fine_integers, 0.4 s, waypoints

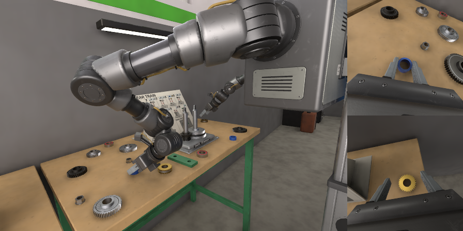R 776 -336 63, 69 15 -71, 22 -98 0, 80. L 449 401 17, 71 33 -62, 42 -91 0, 35. Base. Camera -150 630 358, 79 -57 -22, -60 -80 -6
77646,-33648,6343,-28105,-3103,-11689,7953,44895,40110,1738,-26015,-5796,-12678,3543,0,0,0

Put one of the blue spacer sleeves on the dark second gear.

77654,-33649,6339,-28106,-3104,-11688,7953,44841,40034,3863,-26015,-5773,-12662,19,14,6,3
